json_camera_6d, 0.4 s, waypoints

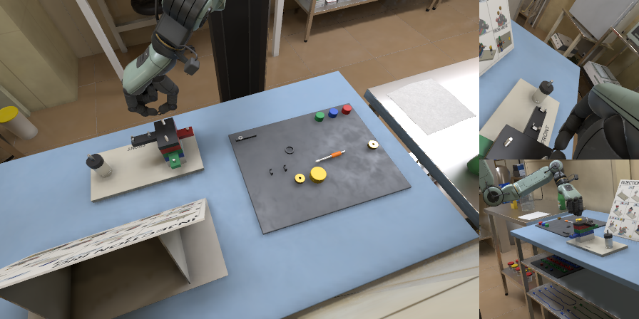R -200 -116 615, 4 53 85, -98 18 -6, 0, tips 23 42 129, 25 65 131, 8 53 78, -13 50 69. Base. Camera 600, -4 -53 -85
{"arm": {"position": [-0.200, -0.116, 0.615], "rotation": [0.183, 0.832, -0.523, -0.982, 0.176, -0.063], "gripper": 0.000, "thumb": [0.023, 0.042, 0.129], "index": [0.025, 0.065, 0.131], "middle": [0.008, 0.053, 0.078], "ring": [-0.013, 0.050, 0.069]}, "base": [0.000, 0.000, 0.000]}

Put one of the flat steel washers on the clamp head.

{"arm": {"position": [-0.199, -0.104, 0.634], "rotation": [0.183, 0.831, -0.526, -0.982, 0.176, -0.064], "gripper": 0.000, "thumb": [0.023, 0.047, 0.127], "index": [0.026, 0.061, 0.129], "middle": [0.008, 0.053, 0.078], "ring": [-0.013, 0.050, 0.070]}, "base": [0.000, 0.000, 0.000]}
